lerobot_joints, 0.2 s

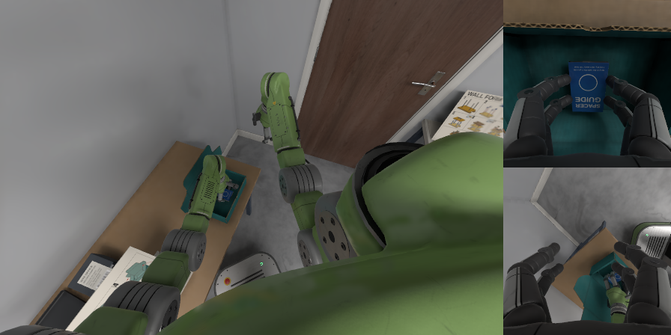R joints 13 -2 75 42 137 129 -58, 580 -301 285, 21 0 -98, -98 0 -21, 80, tips 19 -48 147, 18 48 146, -18 48 146, -18 -48 146. L joints -31 16 19 52 146 106 132, 488 -47 41, -1 1 -100, -70 71 1, 51, tips 18 35 147, 18 -32 146, -18 -31 146, -18 35 146. Torso joints 836. Base. Camera 96 -29 868, 48 -21 -85, -41 -91 0
{"right_j1.pos": 13.0, "right_j2.pos": -2.3, "right_j3.pos": 74.7, "right_j4.pos": 42.3, "right_j5.pos": 136.6, "right_j6.pos": 128.9, "right_j7.pos": -58.5, "right_grip.pos": 64, "right_thumb_x.pos": 18.8, "right_thumb_y.pos": -48.0, "right_thumb_z.pos": 146.9, "right_index_x.pos": 18.4, "right_index_y.pos": 48.3, "right_index_z.pos": 146.5, "right_middle_x.pos": -18.4, "right_middle_y.pos": 48.3, "right_middle_z.pos": 146.1, "right_ring_x.pos": -18.4, "right_ring_y.pos": -48.0, "right_ring_z.pos": 146.3, "left_j1.pos": -31.0, "left_j2.pos": 15.8, "left_j3.pos": 19.3, "left_j4.pos": 52.4, "left_j5.pos": 146.1, "left_j6.pos": 106.4, "left_j7.pos": 131.7, "left_grip.pos": 40, "left_thumb_x.pos": 18.2, "left_thumb_y.pos": 34.6, "left_thumb_z.pos": 146.6, "left_index_x.pos": 18.4, "left_index_y.pos": -32.0, "left_index_z.pos": 146.4, "left_middle_x.pos": -18.4, "left_middle_y.pos": -31.4, "left_middle_z.pos": 146.4, "left_ring_x.pos": -18.4, "left_ring_y.pos": 35.2, "left_ring_z.pos": 146.4, "t1.pos": 835.7, "forward.pos": 0.0, "left.pos": 0.0, "turn_left.pos": 0.0}

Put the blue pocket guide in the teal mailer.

{"right_j1.pos": 13.0, "right_j2.pos": -2.3, "right_j3.pos": 74.7, "right_j4.pos": 42.3, "right_j5.pos": 136.6, "right_j6.pos": 128.9, "right_j7.pos": -58.5, "right_grip.pos": 63, "right_thumb_x.pos": 19.0, "right_thumb_y.pos": -47.3, "right_thumb_z.pos": 147.1, "right_index_x.pos": 18.4, "right_index_y.pos": 47.6, "right_index_z.pos": 146.5, "right_middle_x.pos": -18.4, "right_middle_y.pos": 48.2, "right_middle_z.pos": 146.1, "right_ring_x.pos": -18.4, "right_ring_y.pos": -48.1, "right_ring_z.pos": 146.4, "left_j1.pos": -30.9, "left_j2.pos": 17.2, "left_j3.pos": 16.5, "left_j4.pos": 50.8, "left_j5.pos": 148.3, "left_j6.pos": 101.8, "left_j7.pos": 133.8, "left_grip.pos": 28, "left_thumb_x.pos": 18.2, "left_thumb_y.pos": 22.2, "left_thumb_z.pos": 144.4, "left_index_x.pos": 18.4, "left_index_y.pos": -13.6, "left_index_z.pos": 142.3, "left_middle_x.pos": -18.4, "left_middle_y.pos": -13.6, "left_middle_z.pos": 142.4, "left_ring_x.pos": -18.4, "left_ring_y.pos": 17.9, "left_ring_z.pos": 143.3, "t1.pos": 835.8, "forward.pos": 0.0, "left.pos": 0.0, "turn_left.pos": 0.0}
